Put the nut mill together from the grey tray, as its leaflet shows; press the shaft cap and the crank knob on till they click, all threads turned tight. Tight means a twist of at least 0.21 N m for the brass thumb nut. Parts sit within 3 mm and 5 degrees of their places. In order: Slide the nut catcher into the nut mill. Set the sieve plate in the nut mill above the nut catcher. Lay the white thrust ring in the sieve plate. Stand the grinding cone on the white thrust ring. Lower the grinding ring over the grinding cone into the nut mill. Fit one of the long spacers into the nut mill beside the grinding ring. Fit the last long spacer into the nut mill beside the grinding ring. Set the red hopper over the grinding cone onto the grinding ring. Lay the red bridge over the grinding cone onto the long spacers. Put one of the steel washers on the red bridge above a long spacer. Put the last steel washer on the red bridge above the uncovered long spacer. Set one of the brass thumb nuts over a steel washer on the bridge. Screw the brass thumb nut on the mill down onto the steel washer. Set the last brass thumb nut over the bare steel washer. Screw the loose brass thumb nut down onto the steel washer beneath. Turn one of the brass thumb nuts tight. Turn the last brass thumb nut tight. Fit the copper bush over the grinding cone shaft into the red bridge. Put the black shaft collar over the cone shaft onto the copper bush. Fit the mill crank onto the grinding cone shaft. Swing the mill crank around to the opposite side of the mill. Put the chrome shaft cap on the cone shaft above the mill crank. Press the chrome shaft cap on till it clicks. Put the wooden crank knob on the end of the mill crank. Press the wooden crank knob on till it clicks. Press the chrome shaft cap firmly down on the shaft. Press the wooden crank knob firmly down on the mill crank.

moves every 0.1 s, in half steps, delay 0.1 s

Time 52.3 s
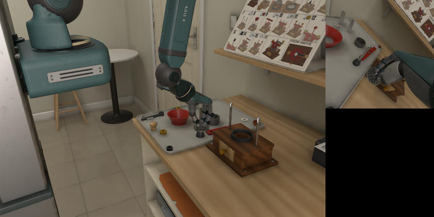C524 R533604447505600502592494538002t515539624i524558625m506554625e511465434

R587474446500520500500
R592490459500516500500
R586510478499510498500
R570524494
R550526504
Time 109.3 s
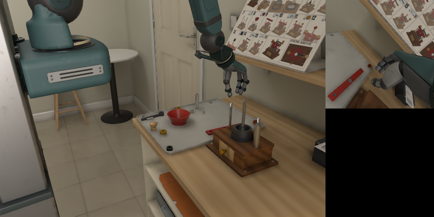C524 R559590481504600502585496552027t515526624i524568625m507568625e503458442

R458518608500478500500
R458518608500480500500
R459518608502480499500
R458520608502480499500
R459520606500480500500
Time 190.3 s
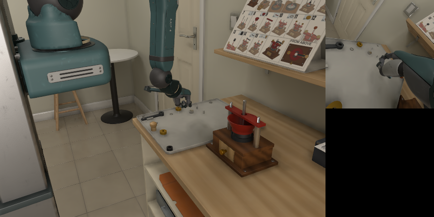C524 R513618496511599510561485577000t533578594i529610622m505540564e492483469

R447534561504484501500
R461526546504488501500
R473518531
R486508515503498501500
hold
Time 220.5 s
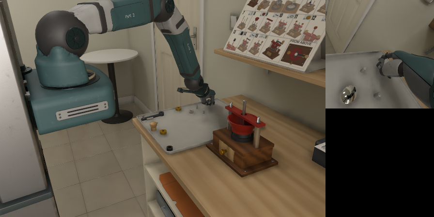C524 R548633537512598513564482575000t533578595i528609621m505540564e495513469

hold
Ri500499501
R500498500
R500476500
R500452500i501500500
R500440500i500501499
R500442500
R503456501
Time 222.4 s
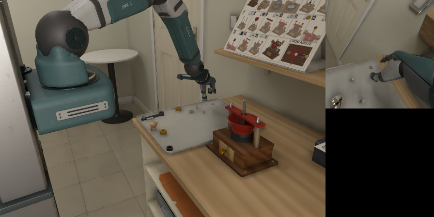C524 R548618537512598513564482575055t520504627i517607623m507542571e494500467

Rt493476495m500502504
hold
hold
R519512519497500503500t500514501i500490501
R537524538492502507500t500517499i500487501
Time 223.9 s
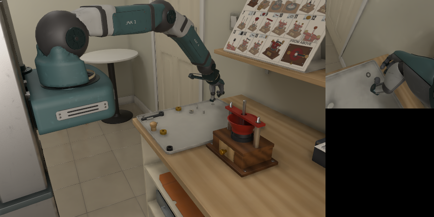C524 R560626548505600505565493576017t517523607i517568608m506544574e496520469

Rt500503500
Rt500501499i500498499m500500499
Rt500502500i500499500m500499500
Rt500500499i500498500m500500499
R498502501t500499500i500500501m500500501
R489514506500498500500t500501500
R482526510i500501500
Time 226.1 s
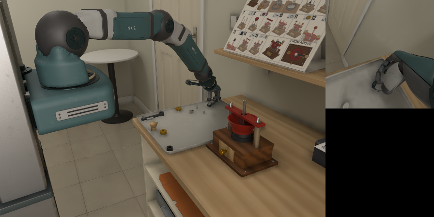C524 R556633550504600505564493577004t517531606i518557608m506544575e495527470

Rt500503501i500497500
Rt500501499i500498498m500500499
Rt501503498i501496497m500500497
hold
Rt500504499i501495498m500500497
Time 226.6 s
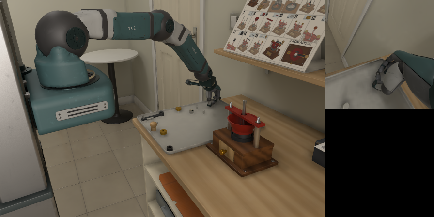C524 R556633550505600505564493577003t518532607i519558609m506544572e495527470

Rm500500497
hold
R502500499m500500497
R502476495
R501448485500502500500m500500497
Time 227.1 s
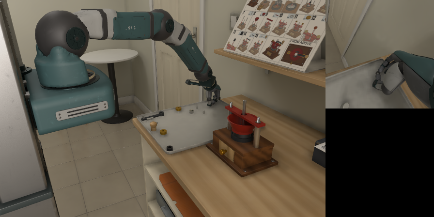C524 R556632550505600505564493577003t517532607i519557609m507544568e495525470

R499434454500504500500
R498440422500508500500m500500497
R498448403500510500500
R498454399500512500500
R498456397498512501500
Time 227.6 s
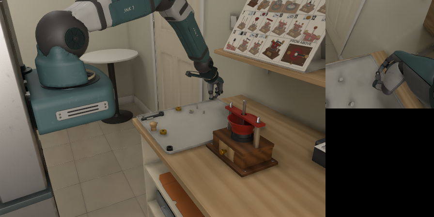C524 R556617531506600506569492572003t517532607i518557609m507544565e497499464

R499458396498512501500
R499458396498512501500
R499458396498514501500
R499456394498514501500
R499458394498514501500
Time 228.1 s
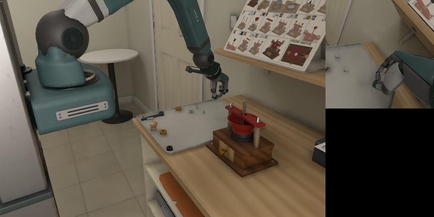C524 R555605502506600505577492563003t517532607i518557609m507544565e497480451

R499458396498516501500
R501458396499516503500
R501456396498518501500
R501456396500518500500
R499458394500518500500
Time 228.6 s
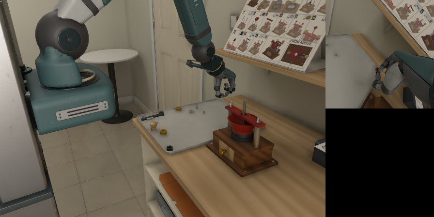C524 R555594478507600504585492552003t517532607i518557609m507544565e494466437

R499462396498518501500
R500470404498518501500
R501480419498516501500
R501498442498512501500
R503512465
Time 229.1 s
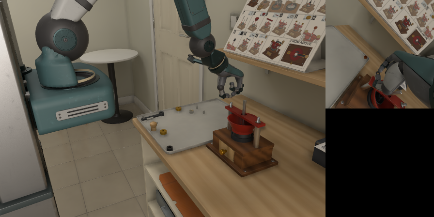C524 R554589456507600503592493539003t517532607i518557609m507544565e491458426

R502514482
R502504495500502500500
hold
hold
hold
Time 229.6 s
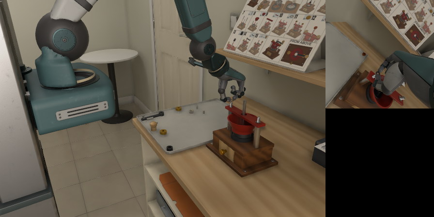C524 R554590455507600503592493538003t517532607i518557609m507544565e492459425

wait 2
R498506501t501504497m500501500
R498512501
R498514501
R500514500
hold
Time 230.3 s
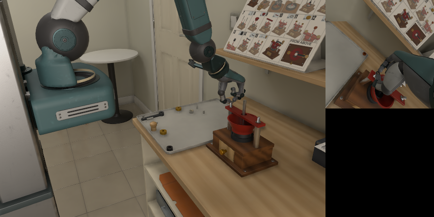C524 R554592455507600503592493538003t518533607i518557609m507545565e493461426

hold
hold
R500506500
R500514500
R500516500
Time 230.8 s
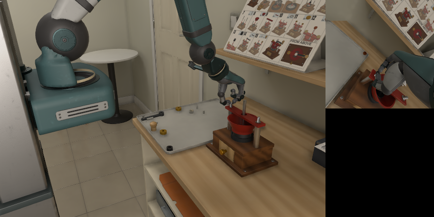C524 R554594455507600503592493538002t518533606i518557609m507545565e495462427

R500516500
hold
hold
hold
hold
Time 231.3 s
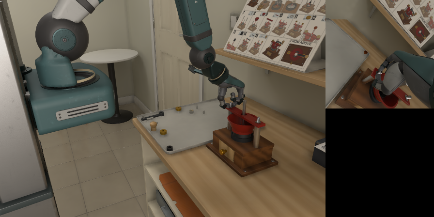C524 R554596455507600503592493538002t518533606i518557609m507545565e496463427

hold
Rt500501499i500498499
Rt500499500i500501500
Rt500496500i500503500
R500502500t500494500i500506500
Rt499493501i499509499m500499504
Ri499508499m500500506
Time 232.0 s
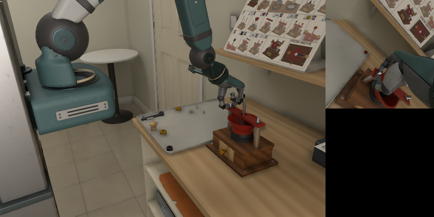C524 R554596455507600503592493538009t518529606i518561609m507545565e496463427

Rt499496500i499504499m500500506
Rt499498500i500499500m500500505
Rm500499504
hold
Rt499500500
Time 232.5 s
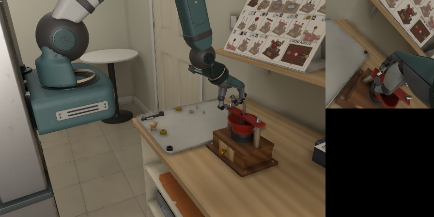C524 R554596455507600503592493538014t517525606i518565608m507543573e496463427

Rt500501500
hold
R500494500
R500468500
R500442500t501502501
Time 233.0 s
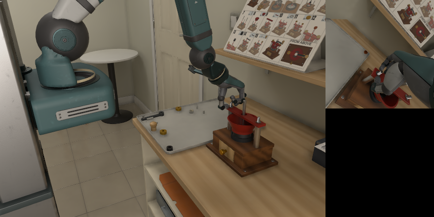C524 R554595455507600503592493538013t517526606i518565608m507543574e494461427

R500426500t501503500
R500430500
R500446500
R500464500t500501500
hold
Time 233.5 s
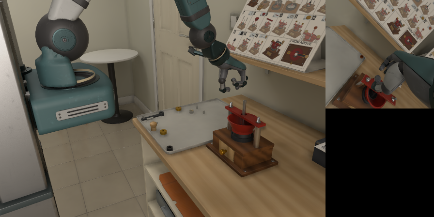C524 R554579455507600503592493538010t518529606i518565608m507543574e483452422

hold
R500500500
hold
hold
Rt500496505i498505507
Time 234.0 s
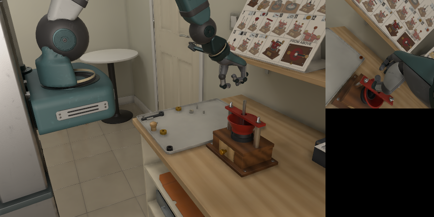C524 R554578455507600503592493538009t518530606i518565608m507543574e483452422

Rt500485515i497518516
Rt502471518i498532516
Rt498464511i500531508
Rt499474503i501518501
Rt497487499i501509498
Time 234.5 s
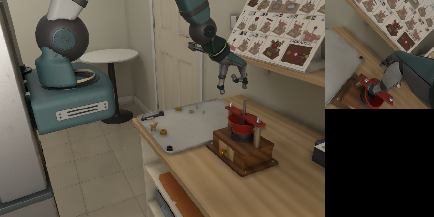C524 R554578455507600503592493538060t518497625i515600625m507543574e483452422

Rt498495499i500504499
hold
hold
R488514526503496501500t500506501i500493501
R475528549505494502500t500516501i500489501
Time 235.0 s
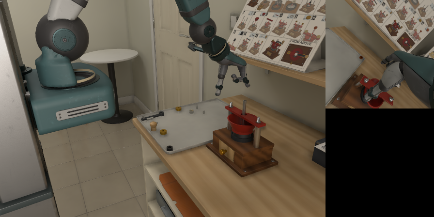C524 R554578455507600503592493538070t515488623i515605624m507543574e483452423

R465540570506490504500t500515501i500485501
R460544580508490504500t500512500i500487500
R456546586510490503500t500512500i500487500
R455546588510490505500t500513500i500487500
R457546587508490506500t500507500i500493500
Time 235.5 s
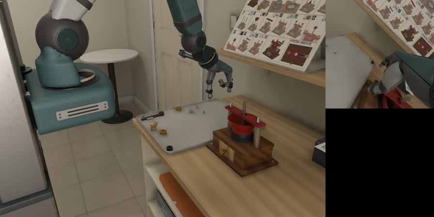C524 R544589474503599510589493545039t515509625i515583625m507543574e488459435

R456546586508490506500t500503500i500496500m500500499
R454548586508490506500t500502500i500496500m499500500
R456546586508490506500
R456546586508490506500t500504500m500500501
R454546586508492506500t500502500i500498500
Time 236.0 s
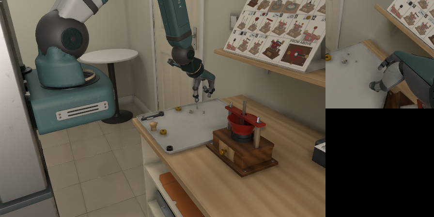C524 R533601496497599516585494552028t515516625i516575625m506543574e489470450

R454548586506492506500t500506499i500494499m500500498
R456548586506492506500t500502500i500498500m500501500
R456546586507492508500i500501500
R457544583507494508500m500500501
R461540575506496506500
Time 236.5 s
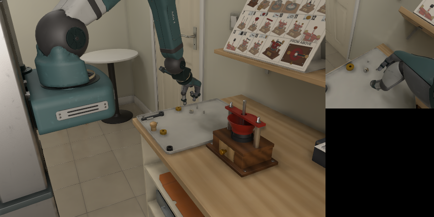C524 R522613519489597521581496558023t515520624i516573625m506544574e486483464

R467534563506496504500
R475524545503496503500
R483516531503498503500
R491508516
hold
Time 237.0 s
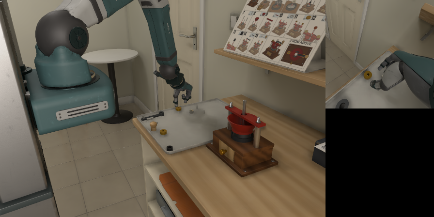C524 R515620532485596524580497560024t515520625i516574625m506543574e483491470

hold
R500498500
hold
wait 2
R495518515500498500500
R490536527500494500500
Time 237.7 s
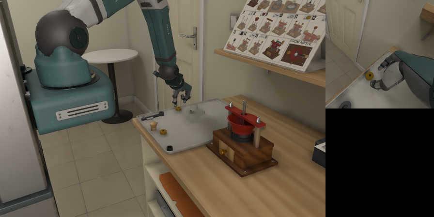C524 R514622533485596524580497561024t515520625i516574625m506543574e483492471

R491542522
R497532510
R498518501
hold
R500500500
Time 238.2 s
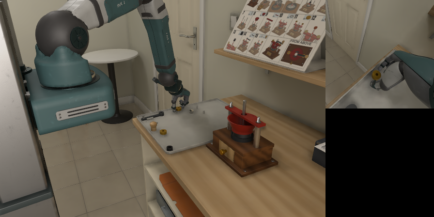C524 R513628536484596524578497562023t515520624i516574625m506543574e483498474

Rt500506500i500496500
hold
hold
Rt500505500i500496500
Rt500505500
Rt500505500i500496500
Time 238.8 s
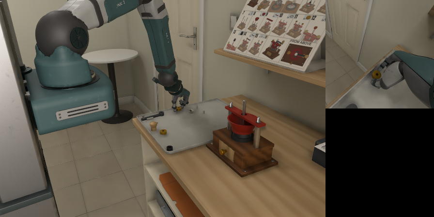C524 R513628536485596524578497562015t515525625i516569625m506543574e483498474

Rt500505500i500496500
Rt499506499i499496500
Rt500504499i500498500
Rt501508497i501493498m500500498
Rt501512496i502488496m500500497
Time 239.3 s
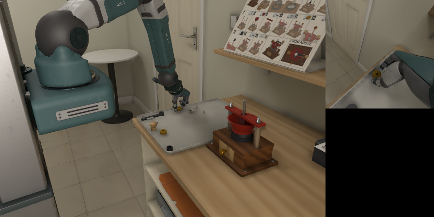C524 R513628536485596524578497562011t515529625i515567626m506543574e483498474

Rt501510497i501489497m500500497
R500500500t500506499i500494499m500500497
Rt500505499i500496499m500500497
Rt501505499m500500497
Rm500500497
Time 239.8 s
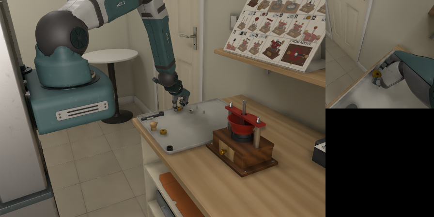C524 R513628536485596524578497562010t515529624i515567625m506543568e483498474

Rm500500497
R500496500
R502470495
R505444485500502500500
R516438454500508500500i501494499m500501499
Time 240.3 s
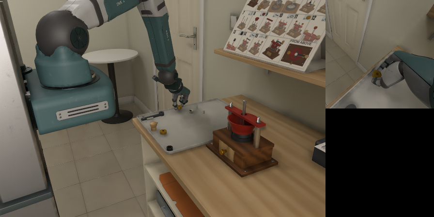C524 R514623535485596524579497562011t515529624i515567625m506543566e483493472

R526446423500512500500i501495499
R533454406500516500500i501494499
R536460403498518501500t501507498i501493498
R535462401498518501500t501508498i501492498m500500499
R535462401500520500500t501510498i501491498
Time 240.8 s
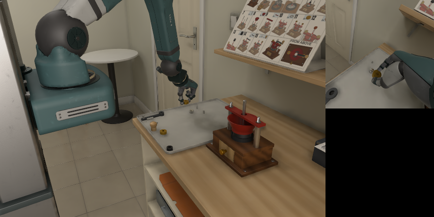C524 R521611512488596526586497550011t515529624i516566625m506544565e487478460

R537462400500520500500t501511497i501490497m500501498
R537464400500520500500t501512497i502488497
R537464400498522501500
R537462400498522501500
R536462398498524501500i501488497
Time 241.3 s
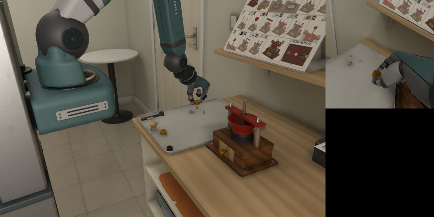C524 R531600484494596528595497531010t515530624i516566625m506545563e490467445

R536462398500524500500
R537464400500524500500
R537464400500524500500
R536462398498526501500
R536462398500526500500
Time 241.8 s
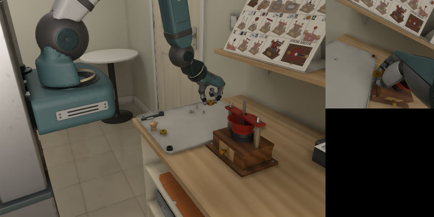C524 R540590459500596529600498509010t515530624i516566625m506545563e489458429

R536462398500526500500
R538462398498526501500
R538462398498526501500
R539464399499526498500
R548472402499526498500
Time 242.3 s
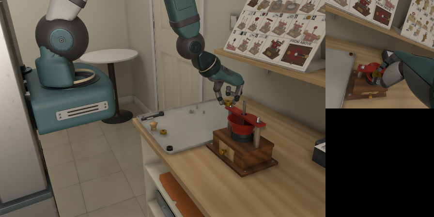C524 R548581436506596528599497487010t515530624i516566625m506545563e484451414

R560486411498522501500
R569508442498516501500
R567526472
R552530492
R532522501
